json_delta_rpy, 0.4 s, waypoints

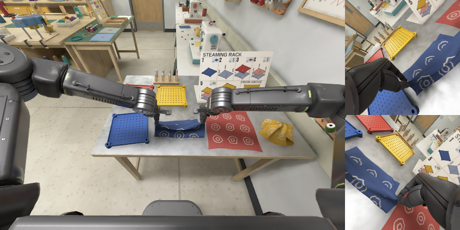R 477 -139 107, -18 0 -98, 98 5 -18, 0, tips 7 33 105, 15 41 105, 5 38 53, -8 36 47, -18 35 43. L 474 73 104, -18 0 -98, -98 5 18, 0, tips 13 -33 105, 14 -43 106, 5 -38 52, -9 -36 47, -18 -35 43. Base. Head 0 50. Camera 131 0 566, 64 0 -77, 0 -100 0

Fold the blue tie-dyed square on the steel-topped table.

{"right": {"position": {"x": -35.4, "y": -0.2, "z": 3.9}, "rotation": {"roll": -0.1, "pitch": 2.1, "yaw": 0.0}, "thumb": {"thumb_x": 6.5, "thumb_y": 15.3, "thumb_z": -5.1}, "index": {"index_x": 2.7, "index_y": -13.2, "index_z": -6.2}, "middle": {"middle_x": 0.0, "middle_y": 0.0, "middle_z": -0.1}, "ring": {"ring_x": -0.1, "ring_y": -0.4, "ring_z": -0.5}, "little": {"little_x": 0.6, "little_y": -0.8, "little_z": 0.6}}, "left": {"position": {"x": -36.1, "y": -0.8, "z": 2.5}, "rotation": {"roll": 0.1, "pitch": 1.5, "yaw": 0.0}, "thumb": {"thumb_x": 1.4, "thumb_y": -14.5, "thumb_z": -5.8}, "index": {"index_x": 3.1, "index_y": 14.2, "index_z": -5.9}, "middle": {"middle_x": 0.0, "middle_y": 0.5, "middle_z": 0.3}, "ring": {"ring_x": -0.2, "ring_y": -0.2, "ring_z": -0.1}, "little": {"little_x": 0.6, "little_y": 0.7, "little_z": 0.6}}, "base": {"forward": -0.1, "left": 0.0, "turn_left": 0.0}}
